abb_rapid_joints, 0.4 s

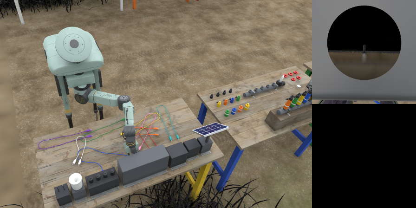R joints -50 100 78 67 -90 -93 -20, 873 171 882, 22 1 -98, 3 -100 0, 14. Torso joints 540. Base. Camera 1785 -179 2399, -62 33 -71, 40 91 7
MoveAbsJ [-50.1,99.6,77.5,67.5,-89.7,-93.3,-19.9], vmax, fine, tool0;
g_MoveTo 13.6;
Set_torso [540.0];
Set_base [0.0,0.0,0.0];

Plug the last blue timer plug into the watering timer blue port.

MoveAbsJ [-50.5,99.5,77.4,68.4,-89.7,-93.4,-20.4], vmax, fine, tool0;
g_MoveTo 25.8;
